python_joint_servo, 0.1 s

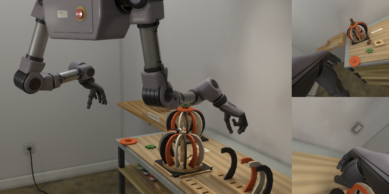R joints 4 2 80 -37 -66 73, 475 -384 220, 5 -6 -100, 47 -88 8, 18, tips 15 30 125, 22 64 126, 5 64 125, -11 40 66, -27 38 59. L joints -20 14 117 9 -59 7, 372 324 259, 0 0 -100, -100 0 0, 96, tips 15 12 123, 26 -105 124, 5 -106 125, -16 -106 122, -40 -102 103. Torso joints 789. Base. Camera -971 -943 697, 80 57 -21, 58 -82 0
right.servo_j([0.072, 0.039, 1.391, -0.641, -1.154, 1.269])
right.gripper.move(0.018)
right.move_thumb(0.015, 0.030, 0.125)
right.move_index(0.022, 0.064, 0.126)
right.move_middle(0.005, 0.064, 0.125)
right.move_ring(-0.011, 0.040, 0.066)
right.move_little(-0.027, 0.038, 0.059)
left.servo_j([-0.354, 0.237, 2.041, 0.149, -1.034, 0.124])
left.gripper.move(0.096)
left.move_thumb(0.015, 0.012, 0.123)
left.move_index(0.026, -0.105, 0.124)
left.move_middle(0.005, -0.106, 0.125)
left.move_ring(-0.016, -0.106, 0.122)
left.move_little(-0.040, -0.102, 0.103)
torso.move(0.789)
base.move(0.000, 0.000, 0.000)

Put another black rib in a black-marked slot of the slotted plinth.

right.servo_j([-0.070, 0.112, 1.543, -0.453, -0.991, 0.980])
right.move_thumb(0.015, 0.031, 0.125)
right.move_index(0.022, 0.064, 0.125)
right.move_middle(0.005, 0.063, 0.126)
right.move_ring(-0.012, 0.040, 0.066)
left.servo_j([-0.355, 0.237, 2.041, 0.148, -1.033, 0.124])
